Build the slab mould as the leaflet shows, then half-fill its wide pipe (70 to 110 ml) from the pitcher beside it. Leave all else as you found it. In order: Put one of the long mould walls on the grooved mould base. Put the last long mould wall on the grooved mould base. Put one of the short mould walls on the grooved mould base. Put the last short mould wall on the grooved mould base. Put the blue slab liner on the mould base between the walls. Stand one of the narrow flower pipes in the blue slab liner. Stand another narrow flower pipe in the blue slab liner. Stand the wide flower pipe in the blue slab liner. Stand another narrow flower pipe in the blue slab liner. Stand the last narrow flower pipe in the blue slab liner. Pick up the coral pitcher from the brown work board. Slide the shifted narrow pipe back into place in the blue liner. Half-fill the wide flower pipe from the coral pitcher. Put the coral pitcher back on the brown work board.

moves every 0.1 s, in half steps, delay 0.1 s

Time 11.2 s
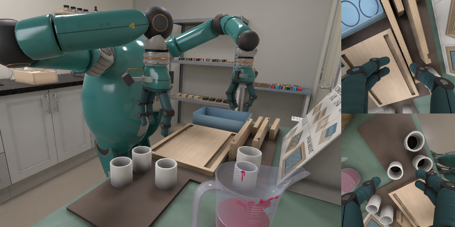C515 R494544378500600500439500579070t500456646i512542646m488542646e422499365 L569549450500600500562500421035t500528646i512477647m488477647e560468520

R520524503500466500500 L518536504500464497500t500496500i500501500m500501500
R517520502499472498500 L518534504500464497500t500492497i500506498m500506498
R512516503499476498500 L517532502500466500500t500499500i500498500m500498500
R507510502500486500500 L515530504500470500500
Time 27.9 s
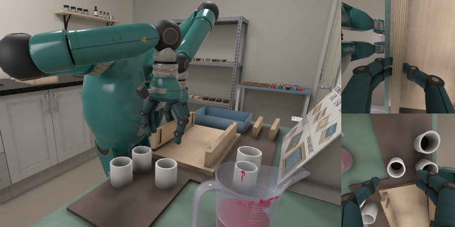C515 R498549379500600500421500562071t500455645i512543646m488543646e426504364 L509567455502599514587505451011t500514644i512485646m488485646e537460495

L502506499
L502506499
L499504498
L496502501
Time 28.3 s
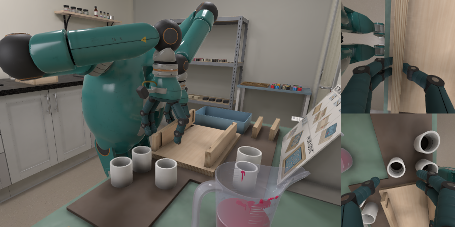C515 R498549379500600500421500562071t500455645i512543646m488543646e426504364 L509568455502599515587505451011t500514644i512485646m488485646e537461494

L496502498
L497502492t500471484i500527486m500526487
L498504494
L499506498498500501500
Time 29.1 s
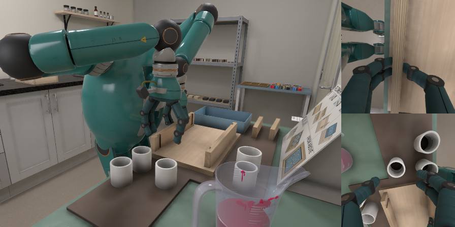C515 R498549379500600500421500562071t500455645i512543646m488543646e426504364 L508571454501599513587505451011t500514645i512485646m488485646e537463493

L501512502
L502512503
hold
hold
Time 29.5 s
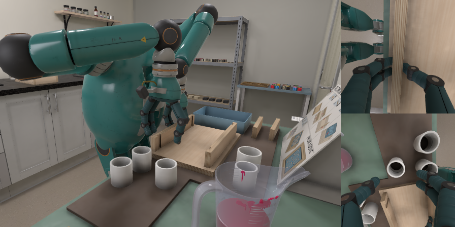C515 R498549379500600500421500562071t500455645i512543646m488543646e426504364 L508572454501599513587505451011t500514644i512485646m488485646e537463493

L502512503
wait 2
L502508503t500485494i500514494m500514495
L502502503t500499500i500501500m500501500
L502500503t500501500i500499500m500499500
L501498502t500503500i500498500m500498500
L501490502t500503500i500497500m500497500
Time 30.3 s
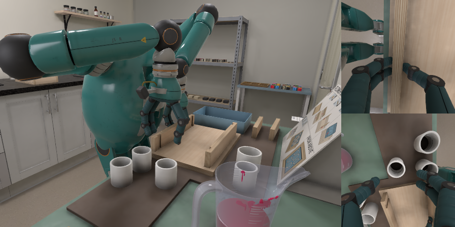C515 R498549379500600500421500562071t500455645i512543646m488543646e426504364 L508571455501599513587506451016t500516645i512483647m488483646e537463494

L501478502t500505500i500495500m500495500
L503454500t500505500
L510440503t500504500
L544450515498500501500
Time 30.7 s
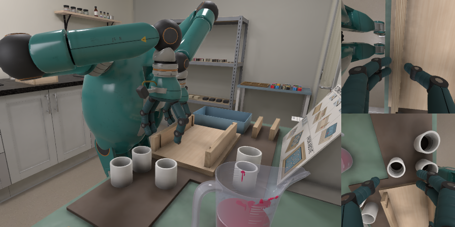C515 R498549379500600500421500562071t500455645i512543646m488543646e426504364 L509563455501599513587505451026t500521645i512478647m488478646e538458498

L579472526497500500500
L598492532497500500500t500501500
L601498532497500500500e547500563
L601500532496500501500e544504562
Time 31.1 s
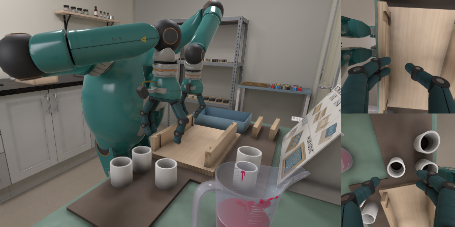C515 R498549379500600500421500562071t500455645i512543646m488543646e426504364 L528559461501599511587504451028t500523645i512478647m488478646e548456511

L601500532
L602502534497500500500
L602500534496502498500
L601502532496502498500
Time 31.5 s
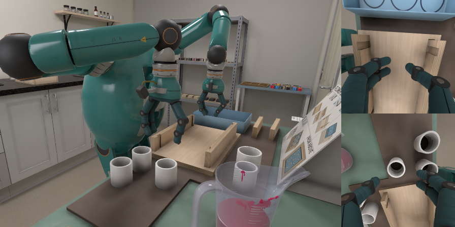C515 R498549379500600500421500562071t500455645i512543646m488543646e426504364 L550559468501600507587503451028t500523645i512478647m488478646e557459525

L601502532497500500500
L601500532497500500500
L601500532496500501500
L599502533494500499500
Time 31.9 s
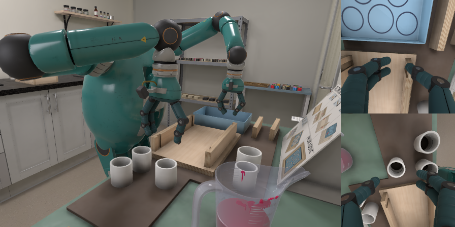C515 R498549379500600500421500562071t500455645i512543646m488543646e426504364 L572559475500600505587502450028t500523645i512478647m488478646e563464537

L599502533
L598500532497500500500
L594500530497500500500
L581502525496500498500
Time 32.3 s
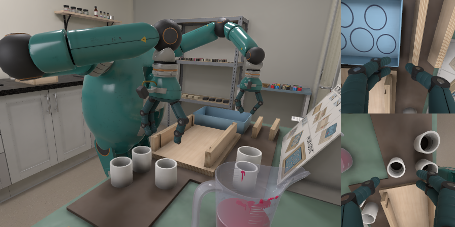C515 R498549379500600500421500562071t500455645i512543646m488543646e426504364 L593559482500600502587501450028t500523645i512478647m488478646e566470544

L564500519e506514505
L549500516
L538500511
L523502508500500500500
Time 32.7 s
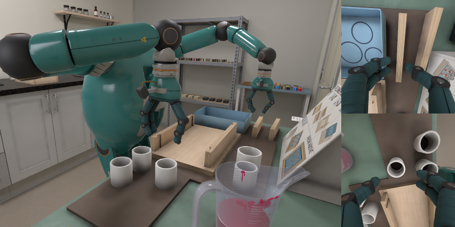C515 R498549379500600500421500562071t500455645i512543646m488543646e426504364 L604559486500600501587500450028t500523645i512478647m488478646e568474545

L508500501
hold
hold
L500500500
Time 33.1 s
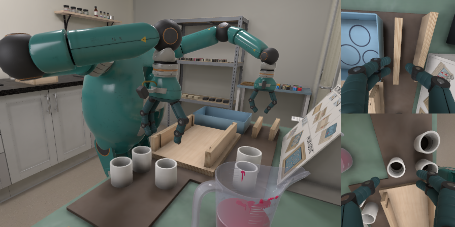C515 R498549379500600500421500562071t500455645i512543646m488543646e426504364 L605559486500600500587500450028t500523645i512478647m488478646e568474545

L500502500
L500508500
L500518500
L500536500
L500550500
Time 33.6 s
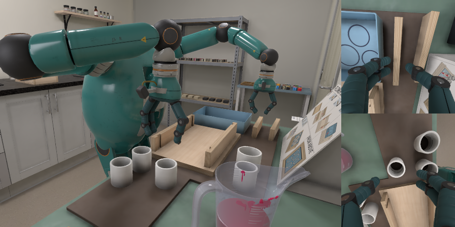C515 R498549379500600500421500562071t500455645i512543646m488543646e426504364 L605562486500600500587500450028t500523645i512478647m488478646e569476544

L500552500
L500548500
L500538500
L500526500
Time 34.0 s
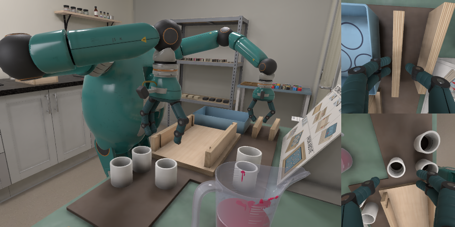C515 R498549379500600500421500562071t500455645i512543646m488543646e426504364 L605573486500600501587500450028t500523645i512478647m488478646e570481542

L500512500
hold
hold
Lt500497500i500505499m500504500
Lt500496500i500506499
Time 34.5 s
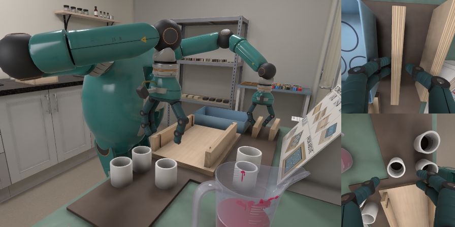C515 R498549379500600500421500562071t500455645i512543646m488543646e426504364 L605575486500600501587500450028t500523645i512478647m488478646e570482542

Lm500504500
Lt500496500i500505500m500504500
Lt500496500i500504500m500504500
Lt500496500i500504500m500504500
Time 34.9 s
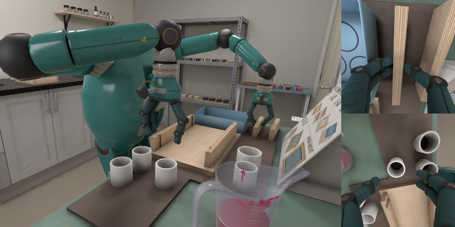C515 R498549379500600500421500562071t500455645i512543646m488543646e426504364 L605575486500600501587500450018t500518645i512484646m488483646e570482542

Lt500501500i500499500m500505500
Lt500495498i500504498m500504498
Lt500482492i500514494m500513494
Lt500471485i500522490m500520490
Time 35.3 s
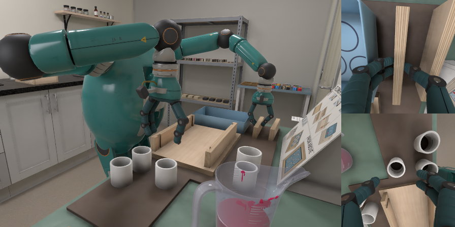C515 R498549379500600500421500562071t500455645i512543646m488543646e426504364 L605575486500600501587500450015t500517645i512485646m488486646e570482542

R499500498 L500498500t500469483i500524489m500523489
R496500491500498500500 L500488500t500470483i500524489
R490500480500494500500 L500474500t500471483m500524489
R481502464500486500500 L500450500i500525488
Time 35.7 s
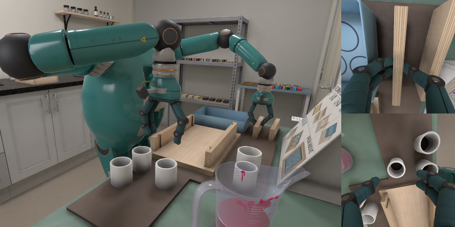C515 R497549378500600500421500561071t500455645i512543646m488543646e425504364 L605573486500600501587500450012t500515644i512486646m488486646e570481543

R475504453500482500500 L499430498
R479502458500486500500 L492416493500504500500e484454509
R486502471500490500500 L482420486500508500500e482454503
R492500486 L458446467500520500500
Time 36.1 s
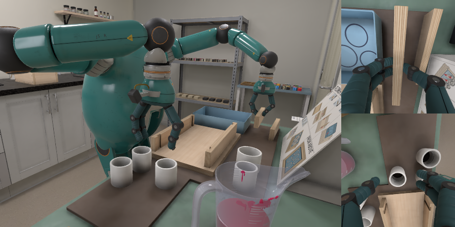C515 R493549370500600500415500552071t500455645i512543646m488543646e419501366 L604558485501600500586500449012t500514644i512486646m488486646e567472544

L435478449501532502500
L423496440501538502500
L423498437501538502500
R500500500 L422498438500538500500
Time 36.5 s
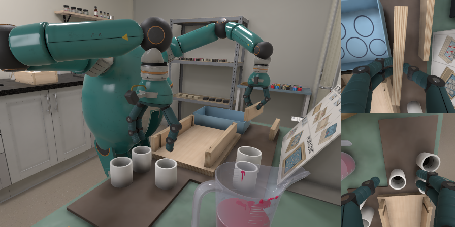C515 R492549368499600500414500551071t500455645i512543646m488543646e419500366 L591553474500600501572500430012t500514644i512486646m488486646e565469538

L422500438500538500500
L422500438501538502500e485492446
L422500438501538502500
L422500438500538500500
